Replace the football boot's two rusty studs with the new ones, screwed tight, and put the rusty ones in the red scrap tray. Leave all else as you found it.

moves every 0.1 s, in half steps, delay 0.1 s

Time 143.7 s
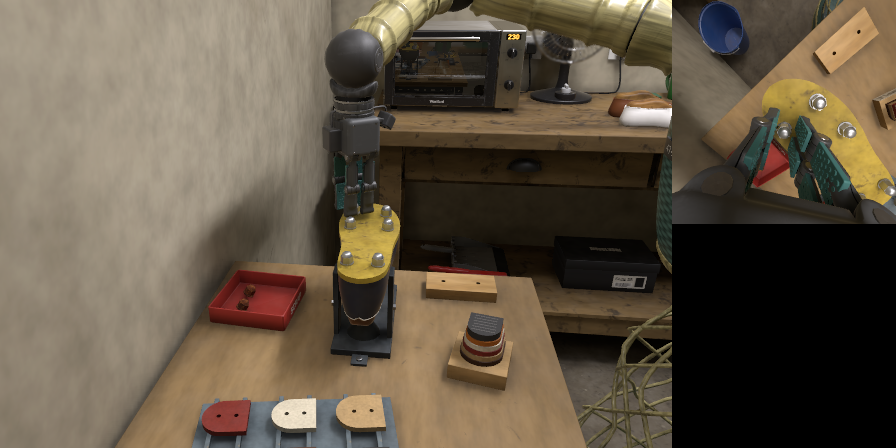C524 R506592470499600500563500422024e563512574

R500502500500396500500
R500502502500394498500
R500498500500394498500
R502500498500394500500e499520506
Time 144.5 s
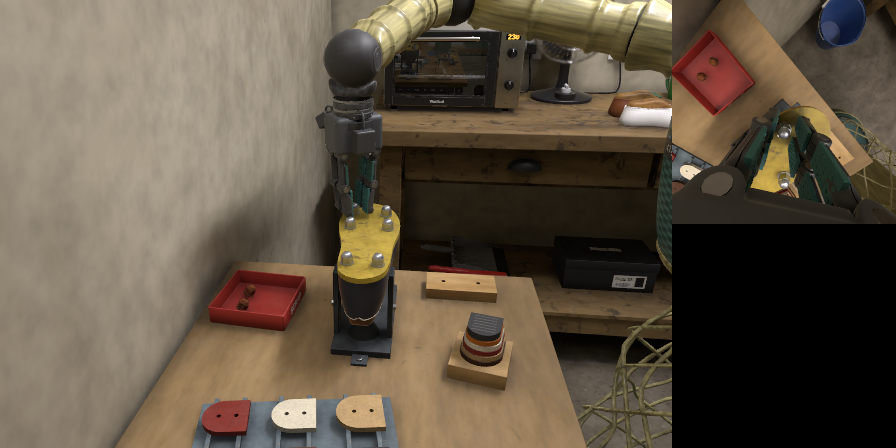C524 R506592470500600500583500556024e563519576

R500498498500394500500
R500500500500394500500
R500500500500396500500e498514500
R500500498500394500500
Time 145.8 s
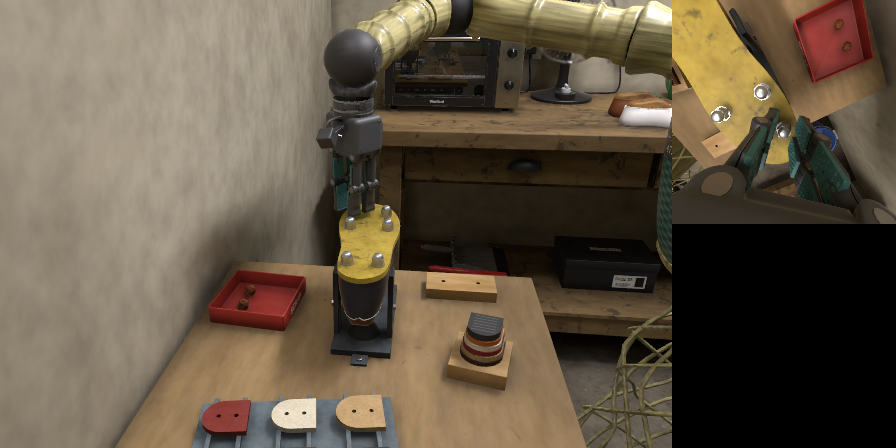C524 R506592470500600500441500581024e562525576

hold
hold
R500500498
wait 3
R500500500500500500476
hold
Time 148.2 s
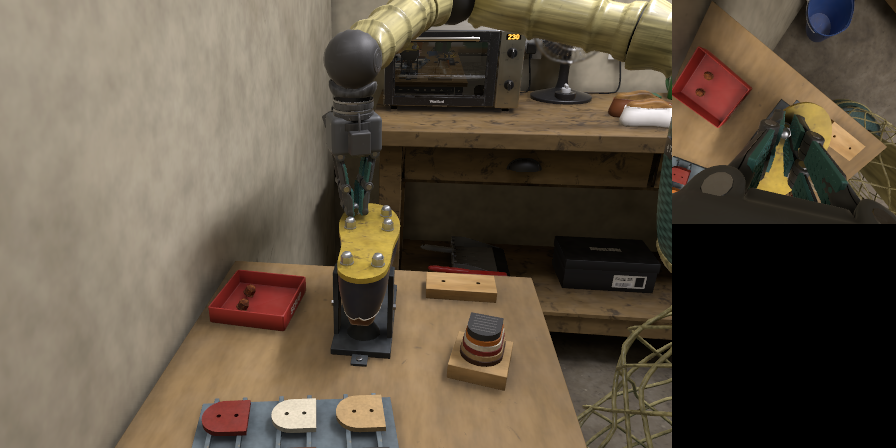C524 R506592470500600499600500490011e563518575

R500498498502606500500e500484496
R500498498502604500500
R500498498500604500500
R500498498500606500500
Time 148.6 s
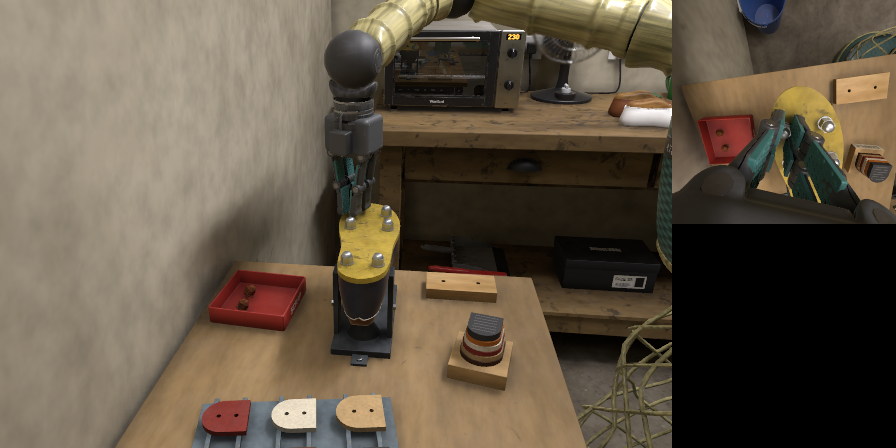C524 R506592470500600500563500423011e563514574

R500498498500606500500e501484494
R500498498500606500500
R500498498500604500500
R500498498502606500500e501482492
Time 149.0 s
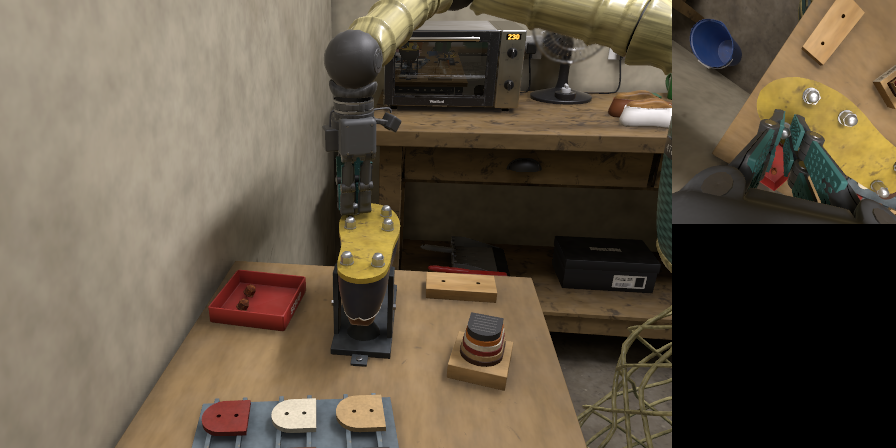C524 R506592470500600500490500400011e563510573

R500498498502606500500
R500498498500606500500
R500498498500606500500e501480492
R500498498502606500500
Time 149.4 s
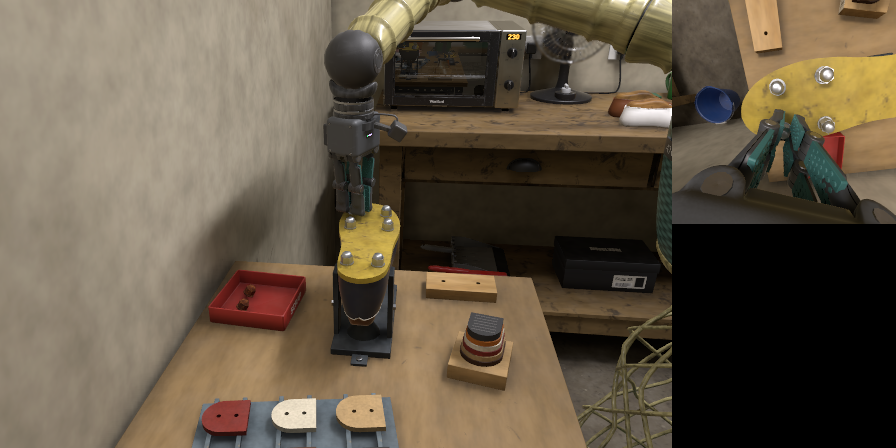C524 R506593470500600500422500437011e564506572

R500498498502600500500
R500498498500586500500
R500498498500562500500
R500498498500532500500e500496498
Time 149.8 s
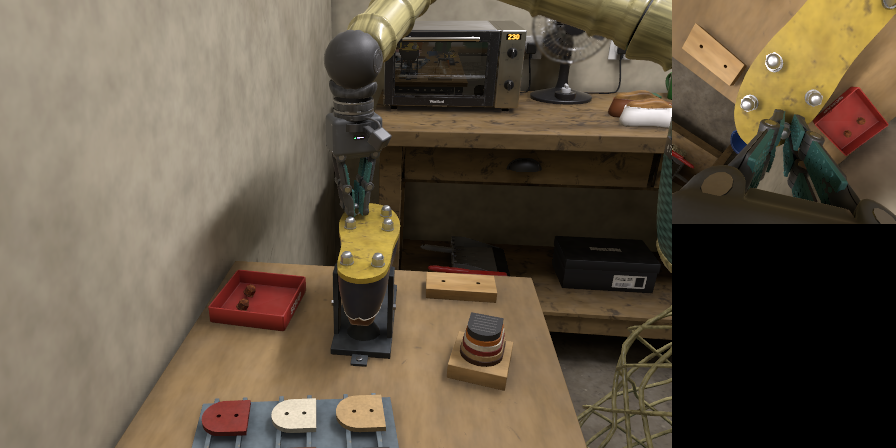C524 R506593470500600500401500485011e564501570

R500498498500510500500
hold
hold
R500496498500492500513
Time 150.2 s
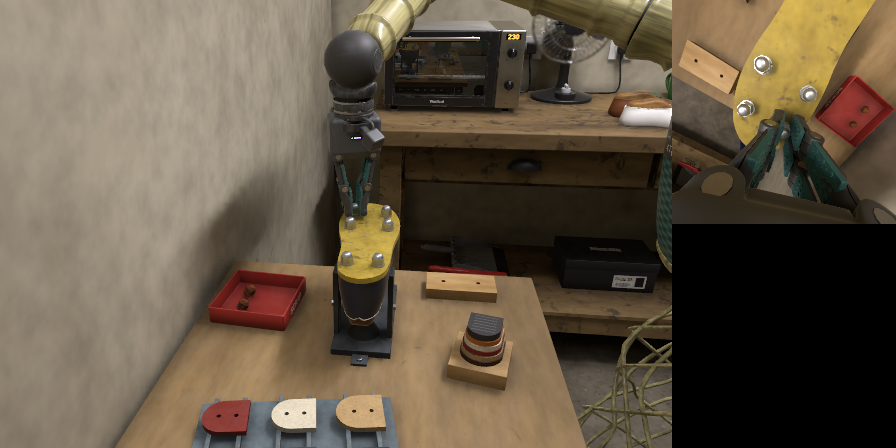C524 R506593470500600500401500489011e564501570

R500496498500482500500
R500498498500470500500
R502502500500456500500
R500502500500430500500
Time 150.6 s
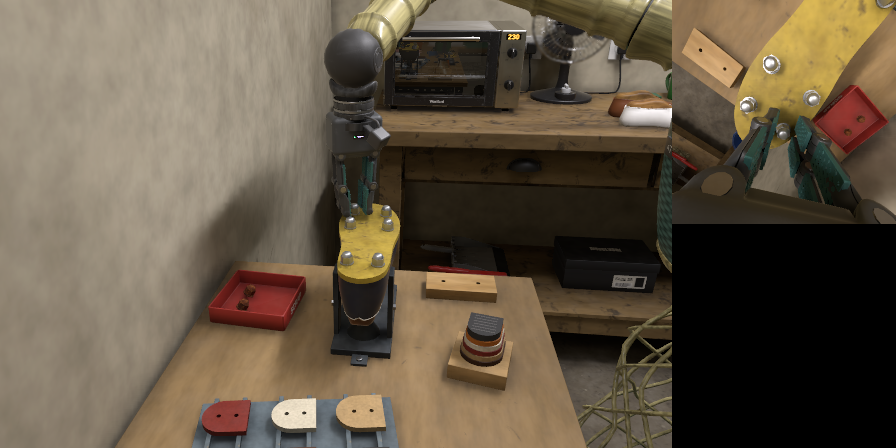C524 R506592470500600500405500469024e564502570

R500500500500406500500e497526510
R500500500500396500500
R500502500500394500500
R500500500500396500500
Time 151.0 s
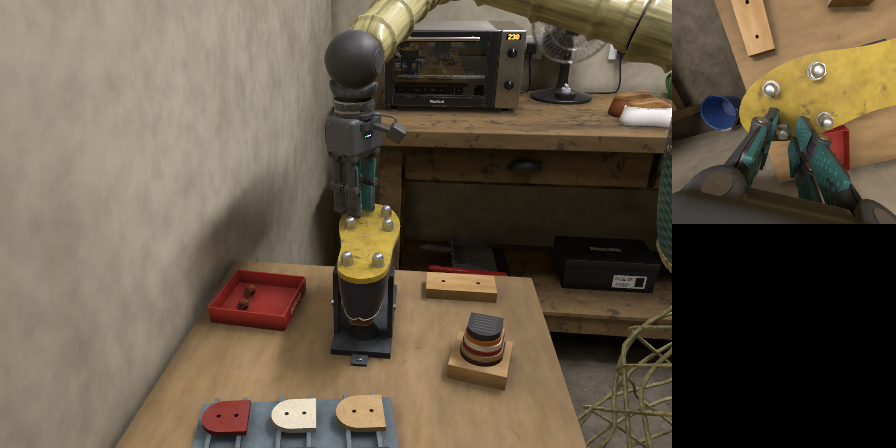C524 R506592470500600500460500409024e563507572

R500500498500396500500e499526510
R500500498498394500500
R500500500500394500500
R500498500500396500500
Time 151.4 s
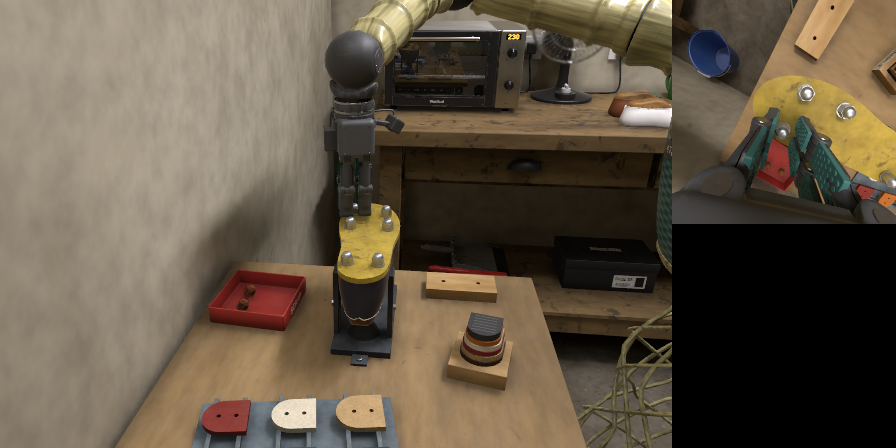C524 R506592470500600500527500404024e563511574

R502500498500394500500
R500500500500396500500e497524506
R500500500500394500500
R500500500500396500500
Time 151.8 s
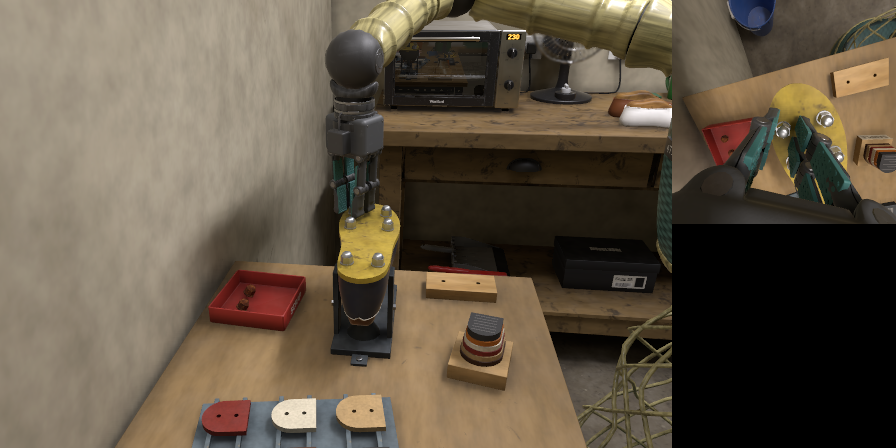C524 R506592470500600500592500460024e563516575

R500500500500394500500
R500500500500396500500e498518502
R500500500500394500500
R500500500500394500500
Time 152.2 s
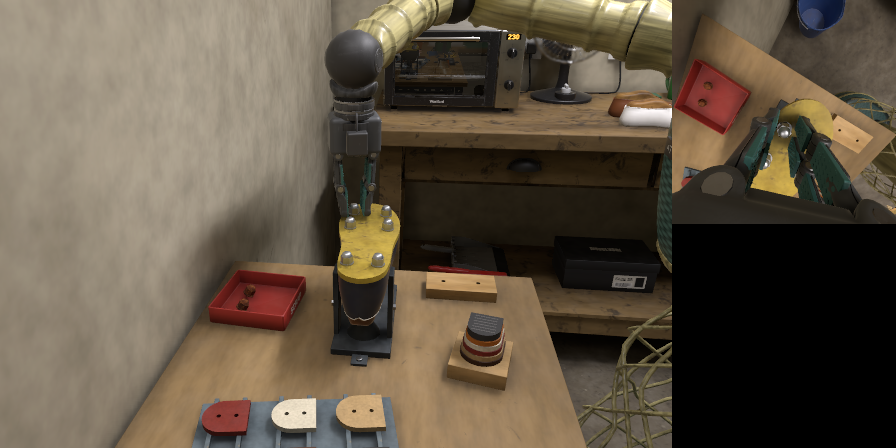C524 R506592470500600500596500527024e563519576

R500500498500396500500e498516502
R500500498500394500500
R500500500500394500500
R502500500500396498500e498514500
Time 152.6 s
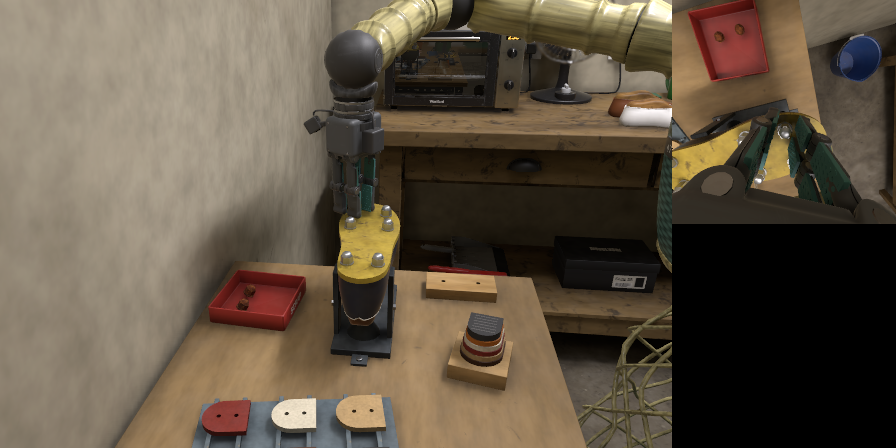C524 R506592470500600500549500587024e562521576

R502500498500394500500
R500500498500394500500
R500498500500396500500
R500498500500408500500e498512500
